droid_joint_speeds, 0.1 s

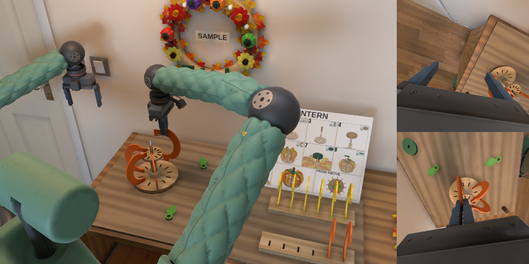R joints 125 7 -108 94 125 -77 150, 670 201 245, 0 0 -100, -96 -29 0, 4. L joints 118 78 -96 106 101 -109 54, 640 574 264, 0 0 -100, 42 -91 0, 110. Torso joints 516. Camera -173 -580 1022, 66 49 -57, 57 -82 -5

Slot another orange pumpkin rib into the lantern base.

[-0.14, -0.04, -0.17, 0.13, -0.16, 0.26, 0.09, 1.00, 0.01, 0.00, 0.01, 0.00, 0.01, -0.01, 0.00, 0.00, -0.007]
